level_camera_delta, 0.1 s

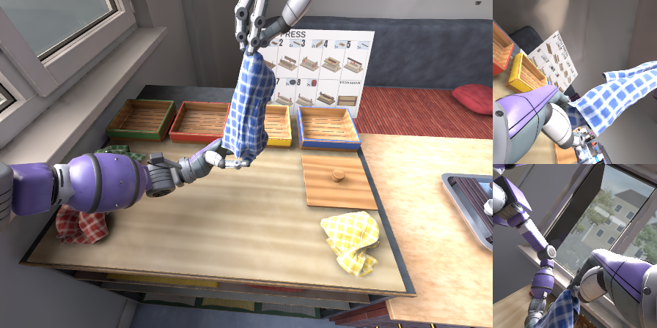R 8 132 343, -52 85 -9, -84 -53 -15, 0, tips 11 44 123, 21 46 124, 4 52 127, -13 47 121. L 3 376 341, 94 -14 -31, -31 0 -95, 31, tips 15 -25 124, 21 -71 125, 4 -70 125, -13 -70 122. Base. Head 0 50. Camera 539, 0 77 64, 100 0 0

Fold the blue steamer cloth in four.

R500500500t509539476i496477486m501484490r500500500 L500500500500500500493t500496500i500504500m500505500r500505500 E500500
